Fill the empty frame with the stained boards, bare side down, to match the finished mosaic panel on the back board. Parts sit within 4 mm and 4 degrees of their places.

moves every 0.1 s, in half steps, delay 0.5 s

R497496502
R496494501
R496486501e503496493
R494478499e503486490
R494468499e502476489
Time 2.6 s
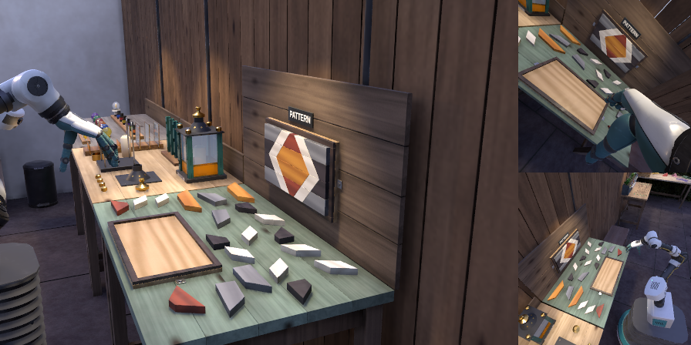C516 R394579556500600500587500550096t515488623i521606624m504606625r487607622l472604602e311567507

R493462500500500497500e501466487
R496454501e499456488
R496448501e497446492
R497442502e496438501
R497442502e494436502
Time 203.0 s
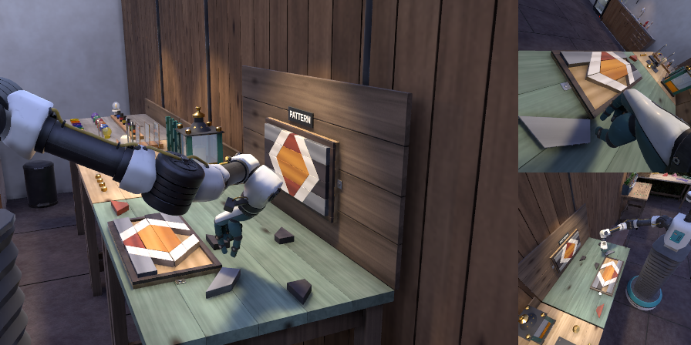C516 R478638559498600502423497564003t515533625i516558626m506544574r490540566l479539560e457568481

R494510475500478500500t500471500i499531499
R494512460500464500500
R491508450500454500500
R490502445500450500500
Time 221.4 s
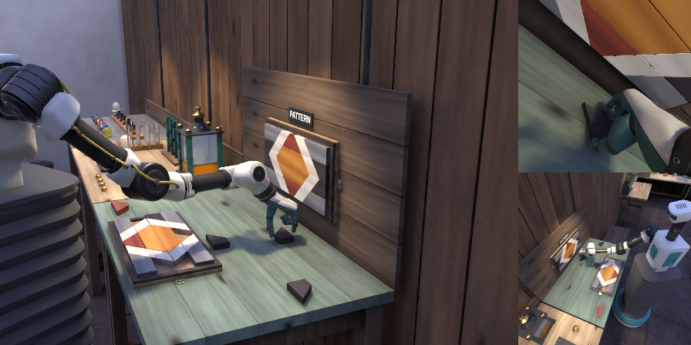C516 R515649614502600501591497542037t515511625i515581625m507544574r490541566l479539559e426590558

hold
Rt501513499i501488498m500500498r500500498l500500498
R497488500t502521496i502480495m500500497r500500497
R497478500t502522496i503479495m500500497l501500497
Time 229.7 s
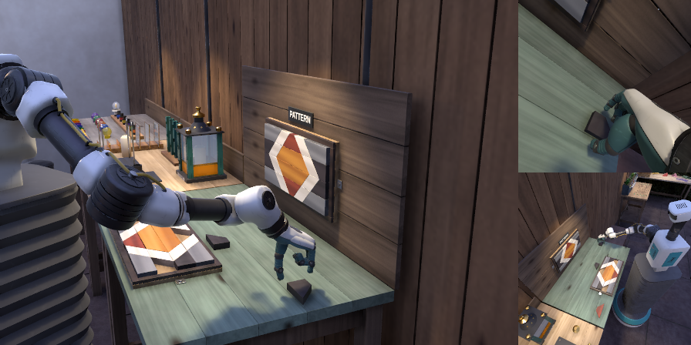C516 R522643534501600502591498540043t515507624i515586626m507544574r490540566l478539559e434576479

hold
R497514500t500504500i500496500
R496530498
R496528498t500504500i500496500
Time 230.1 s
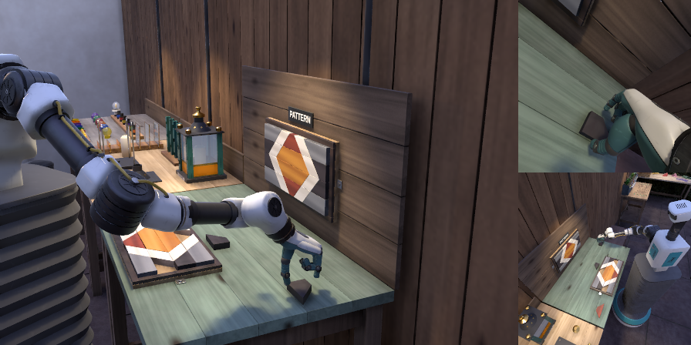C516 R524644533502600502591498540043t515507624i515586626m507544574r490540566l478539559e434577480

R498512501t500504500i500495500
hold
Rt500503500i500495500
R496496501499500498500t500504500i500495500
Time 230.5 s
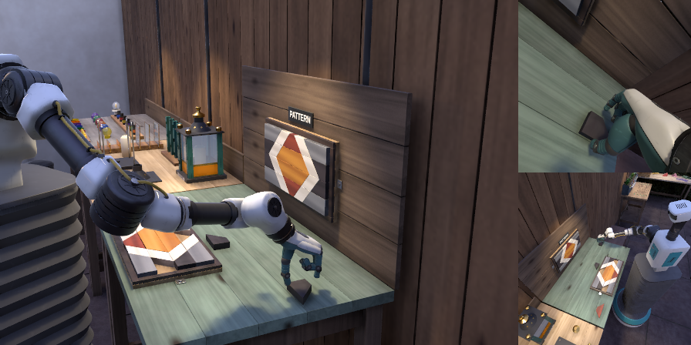C516 R524646533502600501591498540040t515509624i515584626m507544574r490540566l478539559e433580481

Ri500495500
hold
R498496501t501511499i501489498m500500498r500501498l501500499
R498488501t502519497i502481496m500500497r500500497l501500497
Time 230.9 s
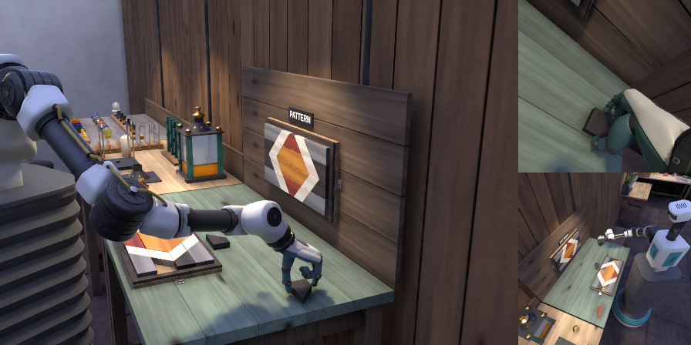C516 R524649533502600501591498540033t515513624i515578626m507544574r490540566l478539559e432581483

R498480501t502522496i502479495m500500497r500500497
R498464501t501524495i502478494m500500497r500500497l501500497
R498456501m500500497r500500497
R494450505500502500500m500500497r500500497l501501498
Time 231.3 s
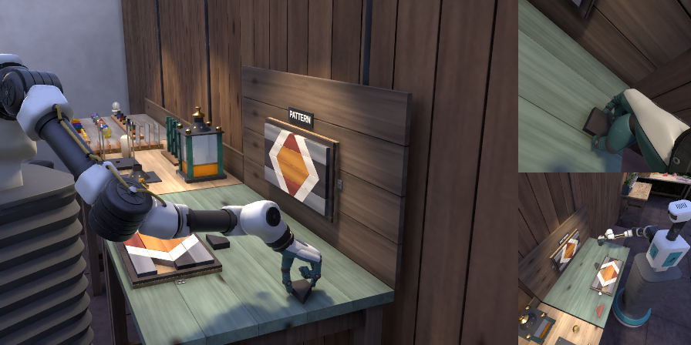C516 R523649532503600501591497541031t515514625i515576626m507544574r490540566l478539559e432581482

R484456512500506500500i503478495m500500497r500500497l500500498
R468472523500512500500
R451488538500520500500m500500497r500501497l500500498
R429498556500530500500
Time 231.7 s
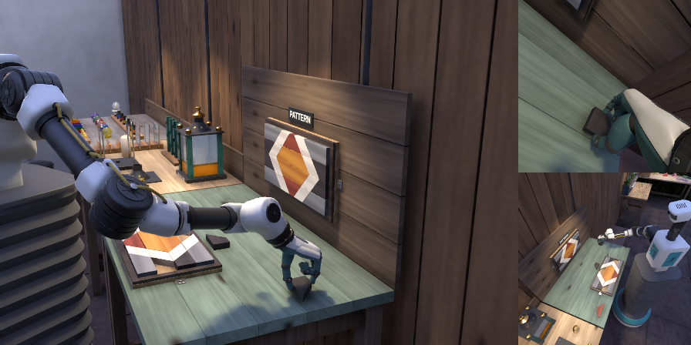C516 R524645533503600501591497540028t515516624i515574625m507544570r490540562l479539556e433577479

R416498568500536500500m500500497l500501499
R408496574500538500500m500501498r499501499l500501499
R406496575500540500500
R406498575500540500500
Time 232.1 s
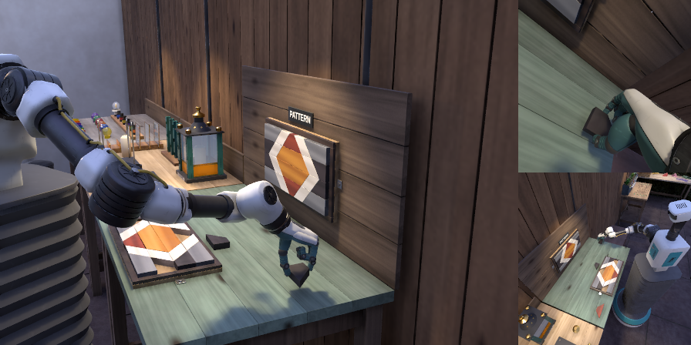C516 R520638535503600501594497535028t515516624i515575625m507544566r491540559l479539554e434573476

R406498575500540500500r500501499l500501499
R411500571498538501500
R421500562498532501500
R441498548498524501500
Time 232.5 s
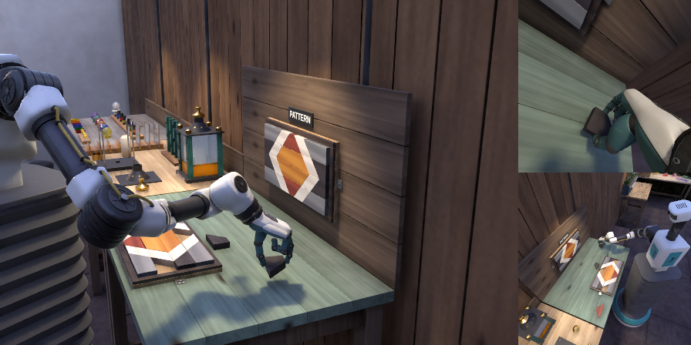C516 R503638548503600500599497512029t515516624i515575625m507545563r490541557l479540552e422593486

R461498531500516500500
R480498517500510500500
hold
hold
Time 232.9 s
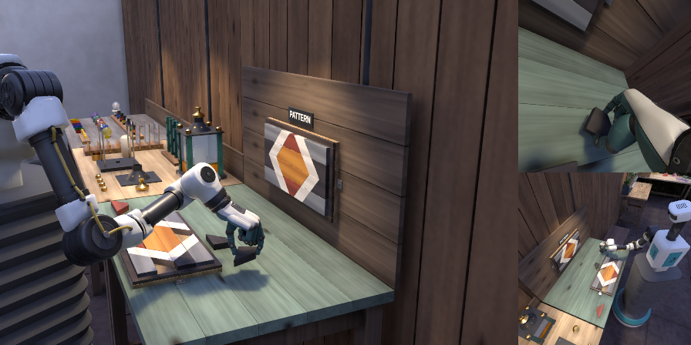C516 R486638562503600500599497485029t515516624i515575625m507545563r490542556l478541551e404610511

hold
hold
hold
hold
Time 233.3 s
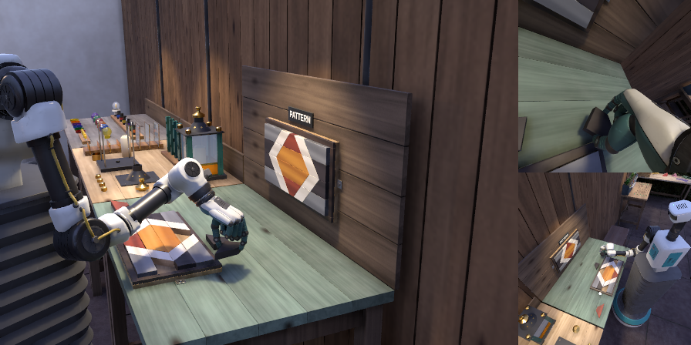C516 R479638568503600499597496474029t515516624i515575625m507545563r490542556l478541551e398612519

R497496500
hold
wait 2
B499501503
B498504511
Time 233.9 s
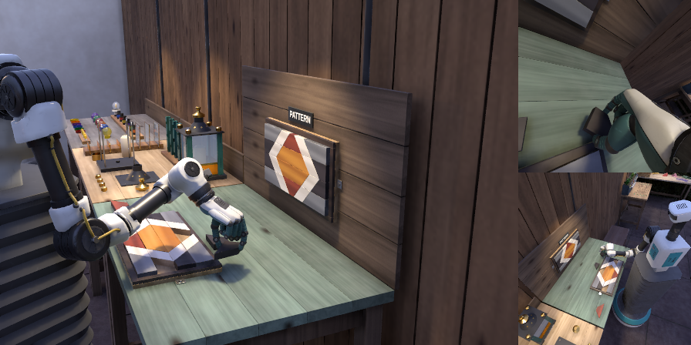C516 R479638568503600499597497474029t515516624i515575625m507545563r490542556l478541551e398612519

B495508524
B492512537
B490516549
B488520558
R497496500 B486523567
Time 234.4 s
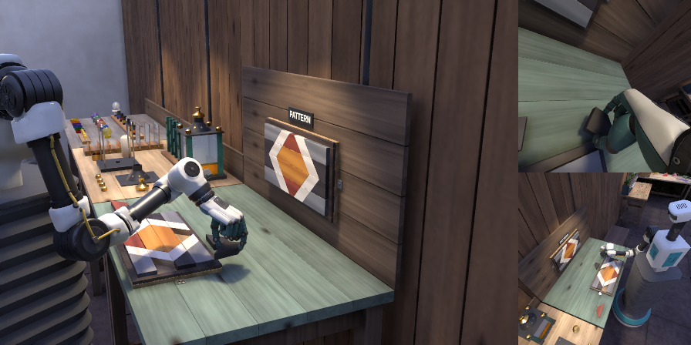C516 R478638568503600499597497475029t515516624i515575625m507545563r490542556l478541551e398612520

B484524572
B483525577
B483526578
B483526578
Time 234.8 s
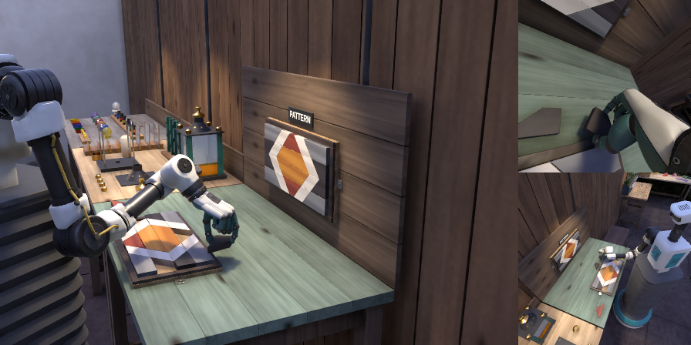C516 R468638585503600500599497486029t515516624i515575625m507545563r490542556l478541551e393613528

B484525575
B485522570
B487521563
B488518555
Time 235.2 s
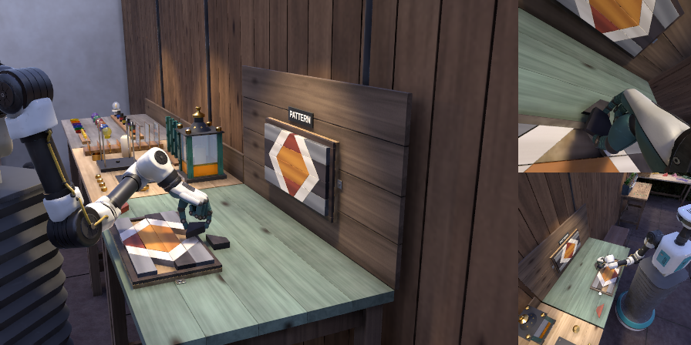C516 R445638612503600500600497508029t515516624i515575625m507545563r490542556l478541551e384612540

B491514543
B493511532
B497507519
hold
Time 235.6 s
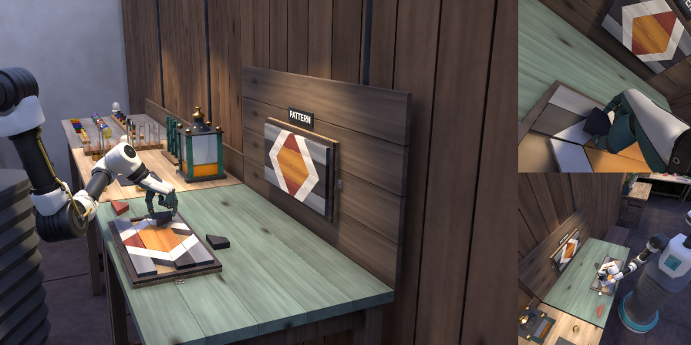C516 R417638633503600501596497529029t515516624i515575625m507545563r490542556l478541551e373612550

hold
hold
hold
hold
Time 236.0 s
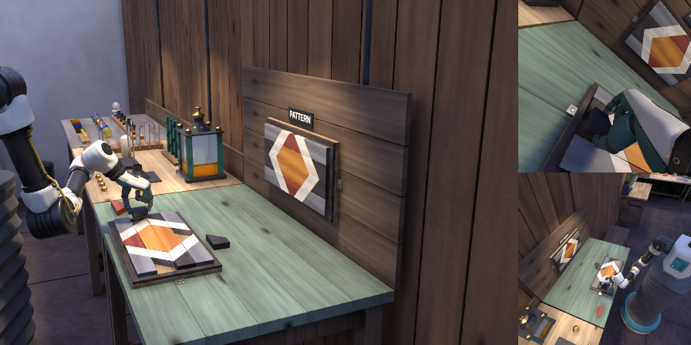C516 R400638641503600501591497540029t515516624i515575625m507545563r490542556l478541551e368612553

R497504500
R500512500497500500500
R502514499
R500508500
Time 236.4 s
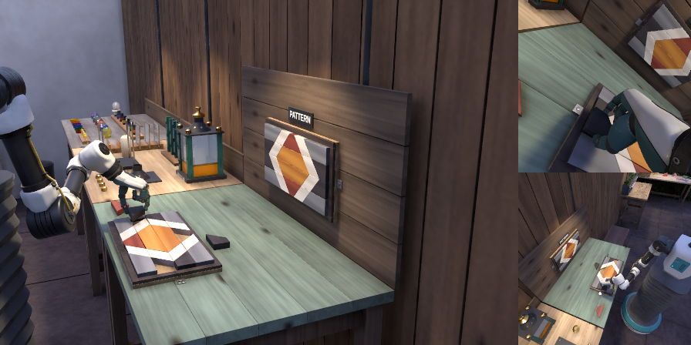C516 R399638642503600501591497541029t515516624i515575625m507545563r490542556l478541551e367612554

R499508498
R499506496
R500504493
R501500494
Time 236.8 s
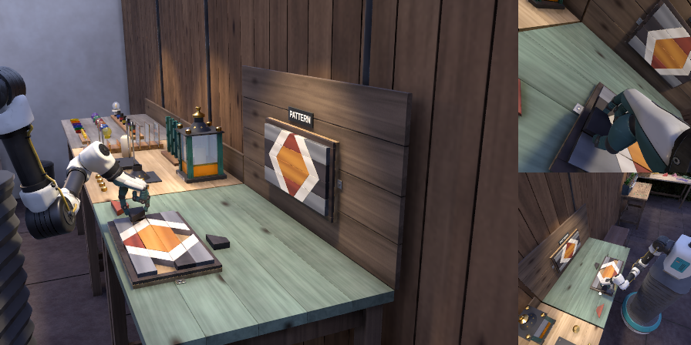C516 R399640642503600500591497541029t515516624i515575625m507545563r490542556l478541551e367612554

R499498496
R499498498
hold
hold
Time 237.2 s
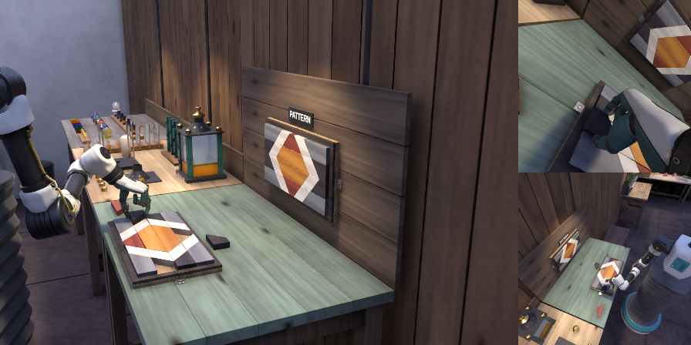C516 R400642641503600500591497541029t515516624i515575625m507545563r490542556l478541551e367613552

hold
Rt501512498i502488498
Rt500499500i500499500
Rt500498500i500502500
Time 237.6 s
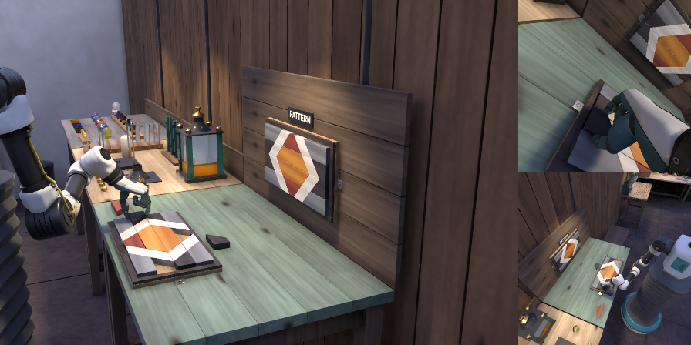C516 R400643641503600500591497541029t515516624i515575625m507545563r490542556l478541551e368613552

Rt500496500i500504500
Rt500491500i500511500m500499503r500499502l500499501
R497494500t500492500m500499507r500497503l500498505
R497486502t500496500i500506500m500498507r500499506
R493480507i500501500m500500506r500499504
R486482522t501501500m500500504r500500503l501500502
R476492539m500500503r500500502l501500502
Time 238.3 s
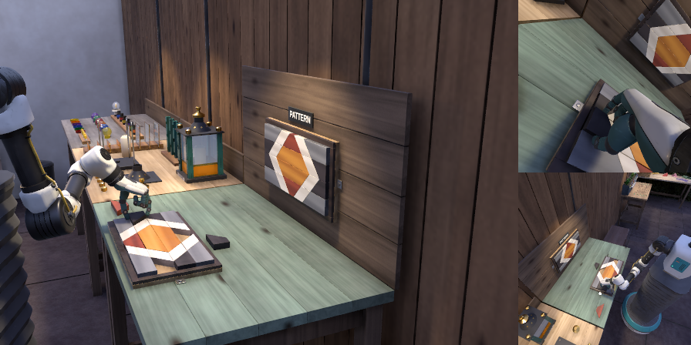C516 R400643641503600500591497541034t515513624i515578626m507545563r490542556l478541551e368612552

R464496563t500501500r500500502
R453498578r500500502l500500502
R447496590501498502500m500500501r500500502l500500502
R445498594r500500502
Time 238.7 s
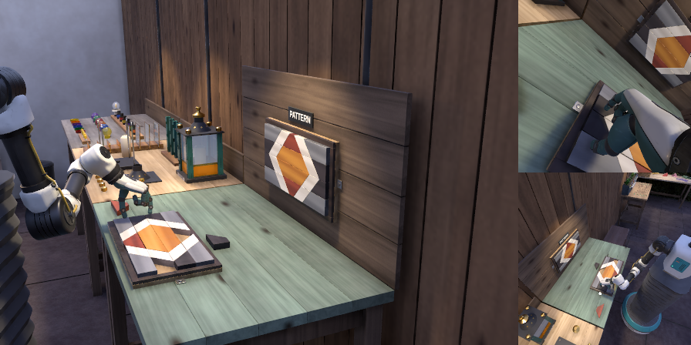C516 R399640642503600500591497541043t515507624i515586626m507543571r490540562l478539556e366612554

R444496597
R445498594
R447502587
R454508577503498500500
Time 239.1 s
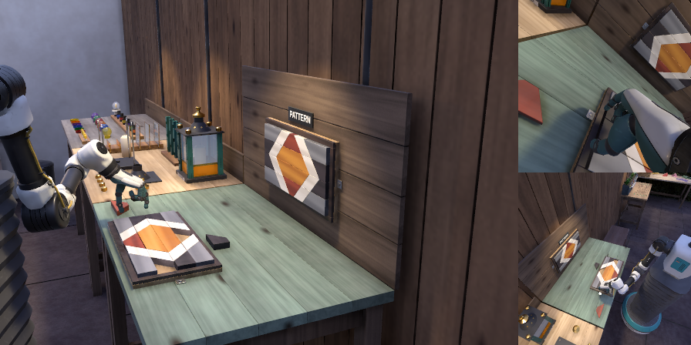C516 R392640654503600500591497541042t515508624i515586626m507543573r490540564l478539558e356611569

R465514557
R477516536
R487512517
hold
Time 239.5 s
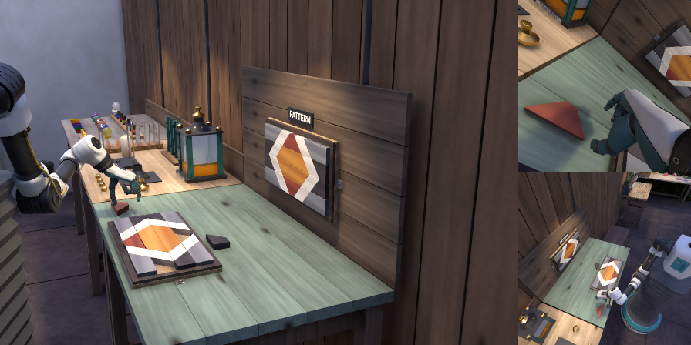C516 R381640674502600500591498542042t515508624i515586626m507543574r490540566l478539559e347604586

hold
hold
hold
hold
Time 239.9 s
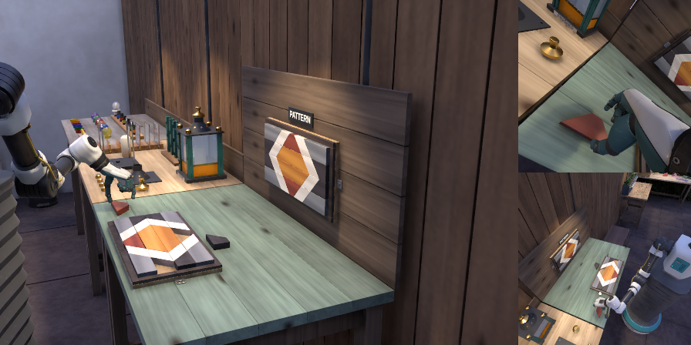C516 R375644684502600501591498542042t515508624i515586626m507543574r490540566l478539559e344599593

hold
R500496497
hold
hold
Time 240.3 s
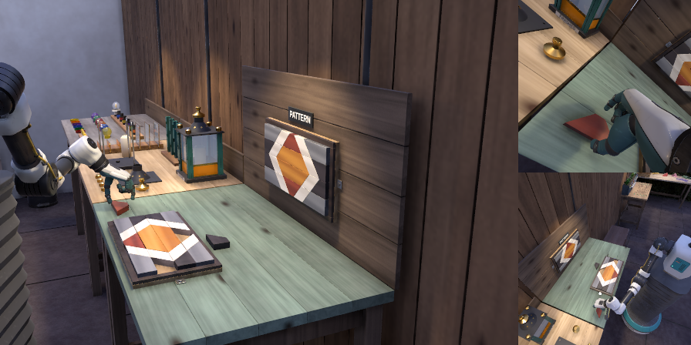C516 R375644685502600501591498542042t515508624i515586626m507543574r490540566l478539559e344599593

hold
R495514496t500504500i500496500
R495530496499498498500
R495530496t500504500i500496500
R499512498t500504500i500496500
Ri500496500
Rt500503500i500495500
R498496497t500504500i500495500
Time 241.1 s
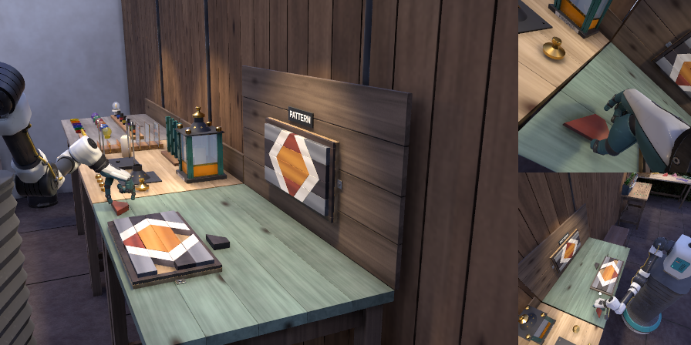C516 R375646685502600501591498542039t515509624i515584626m507543574r490540566l478539559e344599593

Rt500504500i500494500
Rt500501500i500498500
Rt501508499i501491498m500500499r500500499l500500499
R497490500t501517497i502483496m500500497r500500497l501500497
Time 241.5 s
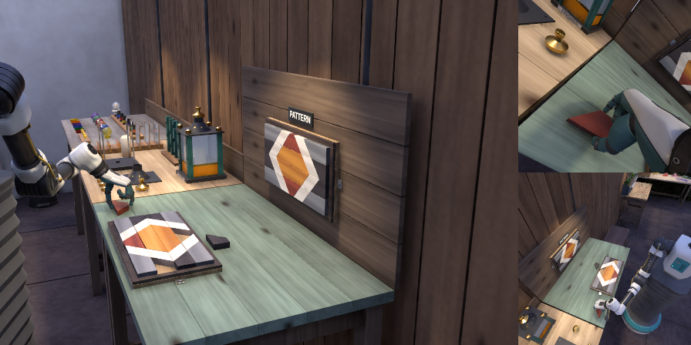C516 R375649685502600501590498543033t515513624i515579626m507543574r490540566l478539559e344599593

R497480500t502522496i503479495
R499464498m500500497r500500497l501501497
R498454497t501523495i502478495m500500497r500500497
R501450494500498500500m500500497l500500498
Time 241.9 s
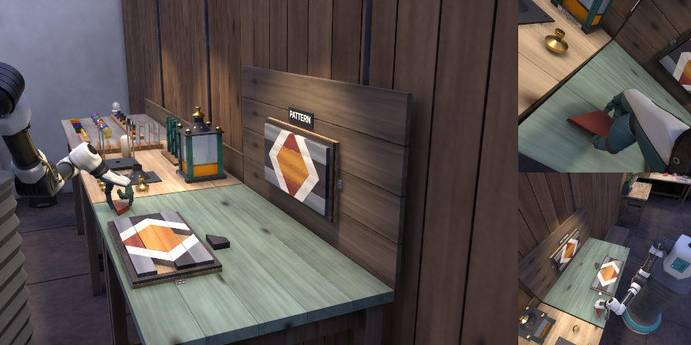C516 R375649684502600501590498543030t515515624i515576626m507543574r490540566l478539559e344599593

R505456494500496500500t502523496m500500497r500500497l500500498
R513472488500488500500
R523486481500482500500t502522496m500500497r500501497l500501498
R533496471500472500500
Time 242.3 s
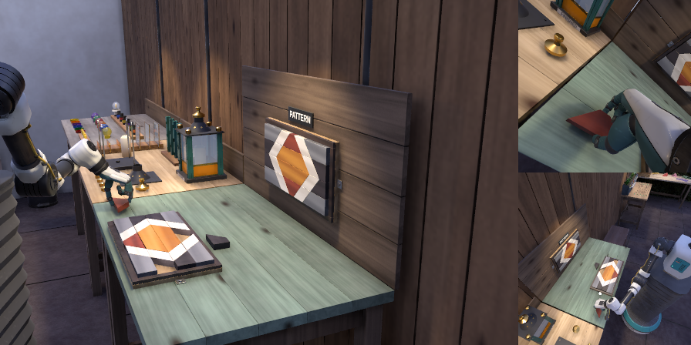C516 R375644684502600501590498543028t515516624i516575625m507543570r490540562l479540555e344599593

R542496465500466500500m500500497l500501498
R542496465500466500500m500501498r499501499
R537496469500470500500
R527496476502476499500
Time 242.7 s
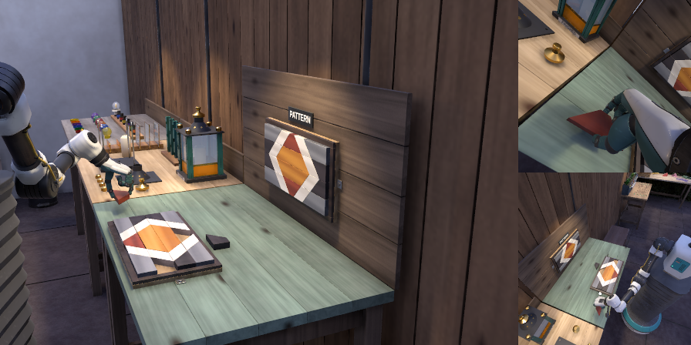C516 R378638682502600501587498549028t515516624i515575625m507543567r490540559l479540553e346601590

R517496483502482499500m500501499r500501499l500501499
hold
hold
hold
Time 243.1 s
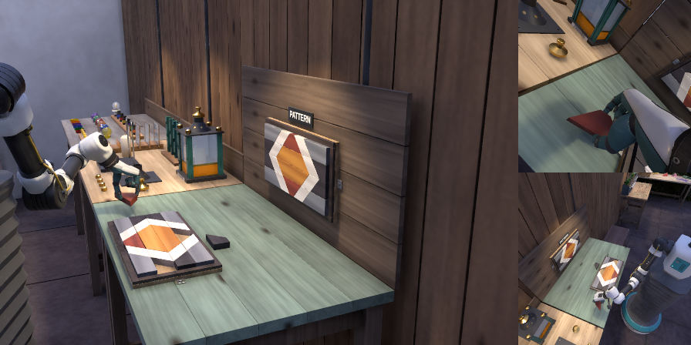C516 R386638676502600501574498567028t515516624i515575625m507544564r490541557l478541551e355606581

R499496498
hold
B499499496
B495497485
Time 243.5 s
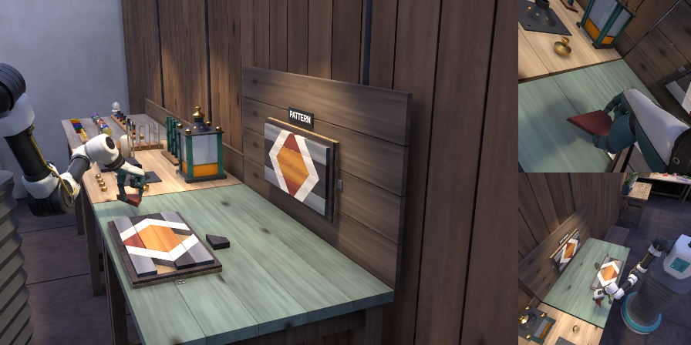C516 R388638674502600502568497573029t515516624i515575625m507545563r490542556l478542551e359608577

B489495469
B484492452
B480491441
B477489433
B475489430
B476489431
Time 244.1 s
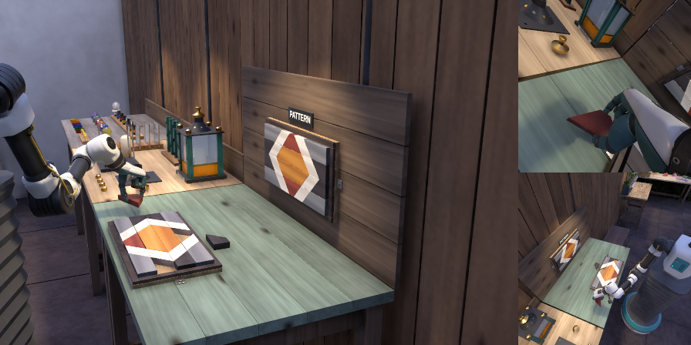C516 R393638671502600502570497571029t515516624i515575625m507545563r490542556l478542551e362608573

B478491436
B482492446
B486494459
B492496476
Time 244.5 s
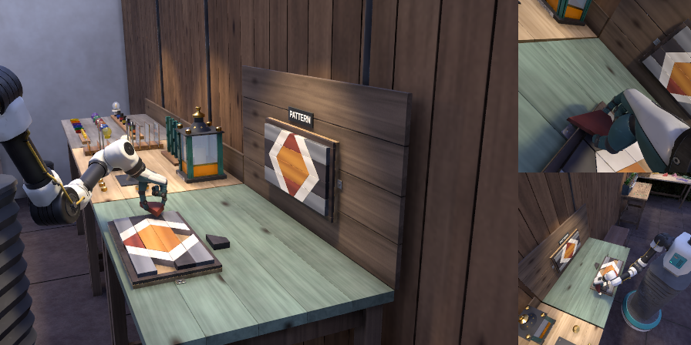C516 R419638644502600502582497557029t515516624i515575625m507545563r490542556l478542551e371608552

hold
Rt501522495r500501500
hold
R498498501
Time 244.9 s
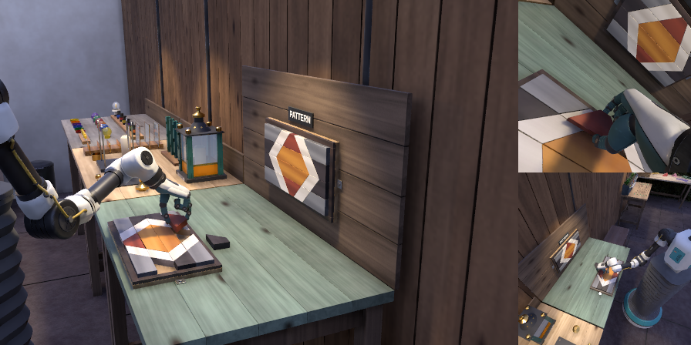C516 R439638613503600501591497542029t515516624i515575625m507545563r490542556l478542551e375608533

hold
hold
hold
hold
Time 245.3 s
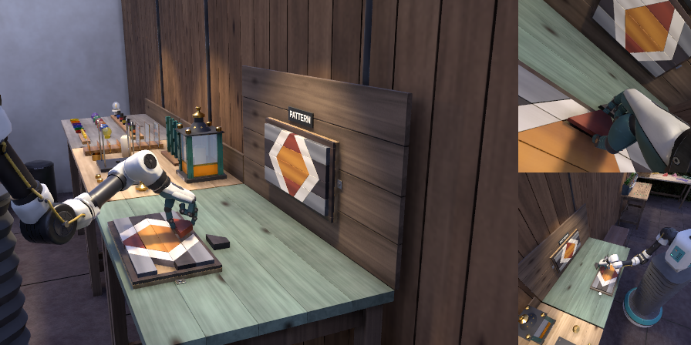C516 R441638609503600501592497540029t515516624i515575625m507545563r490543556l478542551e375608532

hold
R498498501498500504500
R500498503497500507500
R502498503494500512500
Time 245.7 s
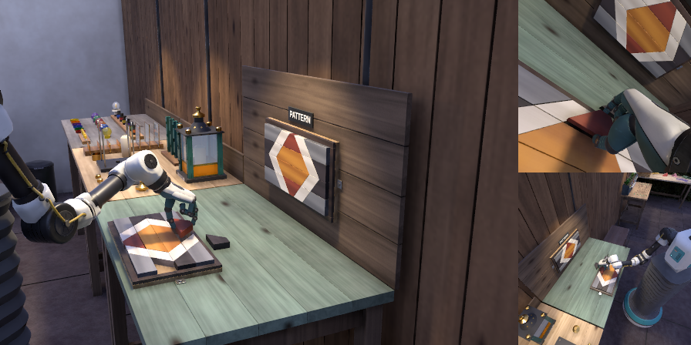C516 R441638609503600501592497540029t515516624i515575625m507545563r490543556l478542550e376608532

R502498503493498515500
R504496505493498515500
R500498503495500511500
R498500501499500506500
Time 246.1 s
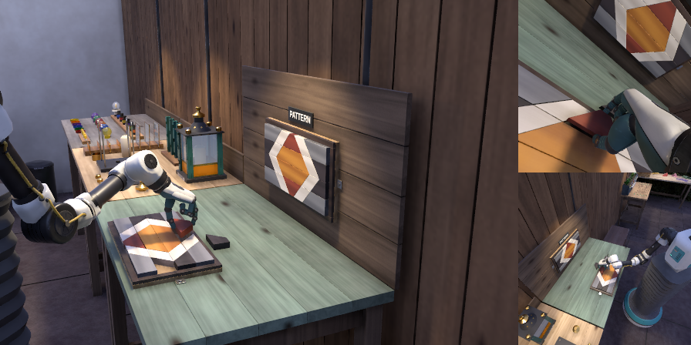C516 R441638609501600500592499540029t515516624i515575625m507545563r490543556l478542550e376607532

R497506500
R497508500
R497510500
R496510498
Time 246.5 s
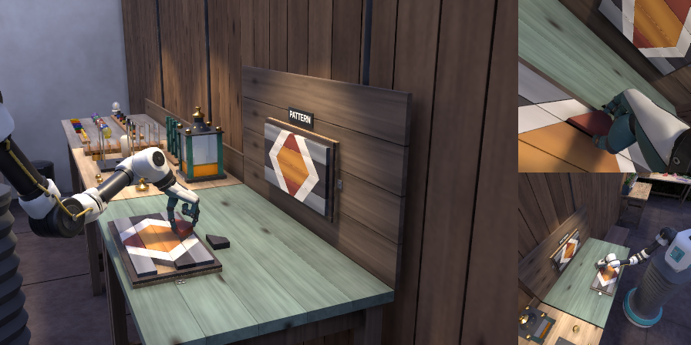C516 R442639610492600496591509540029t515516624i515575625m507545563r490543556l478542550e380604536

R496510498
R496510498
R497508500
hold
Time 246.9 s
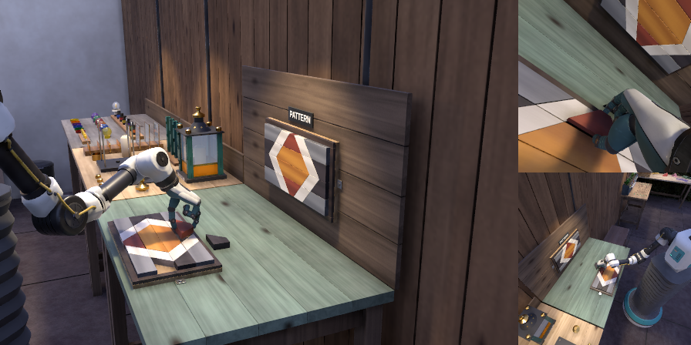C516 R442641610490599496591511540029t515516624i515575625m507545563r490543556l478542550e380605536

hold
hold
hold
hold
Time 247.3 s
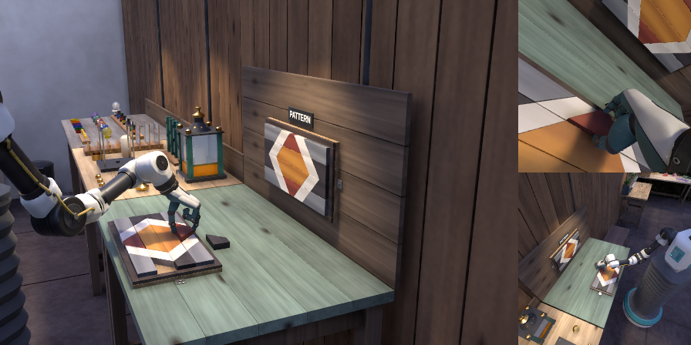C516 R442643610490599496591510540029t515516624i515575625m507545563r490543556l478542550e380605535

Rt500511498i502489498
Rt501500500i500499500
Rt500498500i500502500
Rt500496500i500504500
Rt500491500i500510500m500499503r500499502l500499501
R497492500t500493500i500509500m500499507r500500504l501497503
R500480497t500496500m500498507r500499503l500498504
R505470496m500500506r500498506l501499506
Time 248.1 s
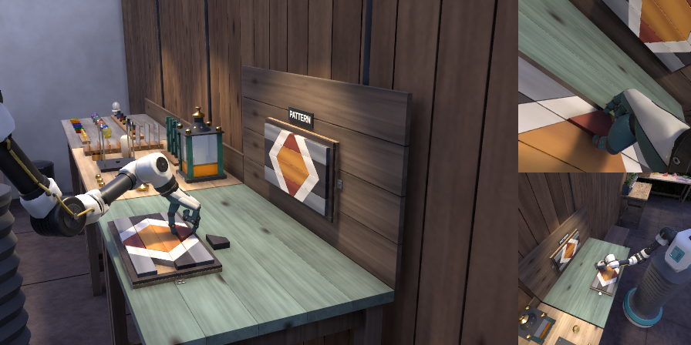C516 R442644610490599496591510540031t515515624i515576625m507545563r490543556l478542550e380605535

R521474495500502497500t500501500m500500505r500498505l501499505
R540486491503502493500r500499505
R563496484503504490500r500500502l500500502
R578498481505504489500r500500502
